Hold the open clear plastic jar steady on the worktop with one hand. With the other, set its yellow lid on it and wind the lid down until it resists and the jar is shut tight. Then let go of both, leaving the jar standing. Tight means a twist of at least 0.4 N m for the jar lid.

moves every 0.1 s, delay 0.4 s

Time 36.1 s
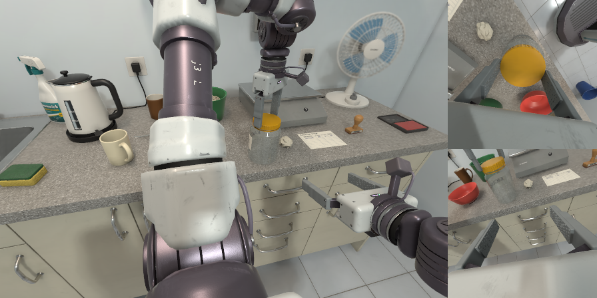C536 R559586336485539591599499517104e597569215 L530577390500600500435500424081e486496343

L499500499500499500500
R499499498
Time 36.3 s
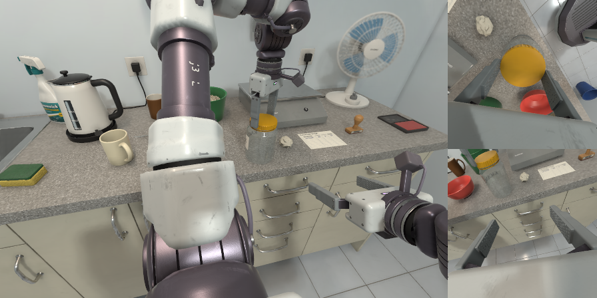C536 R561585332488547587599497515104e597561215 L529578391500600500435500424081e485497344

hold
hold
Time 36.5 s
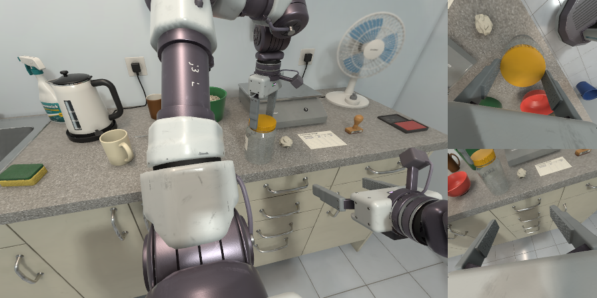C536 R562584330489551585599497514104e597556215 L528579391500600501435501424081e485497345

L500500498500500500523
hold
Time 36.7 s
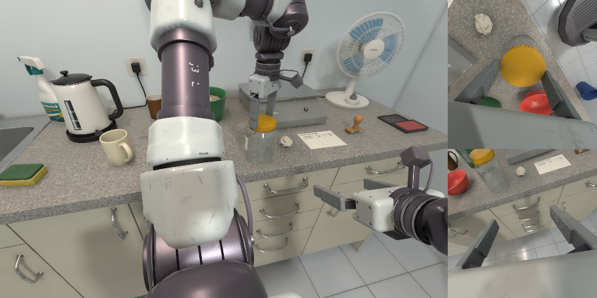C536 R562584330490553584599497514104e597554215 L528579392500600500436500423081e485497345

hold
hold
hold
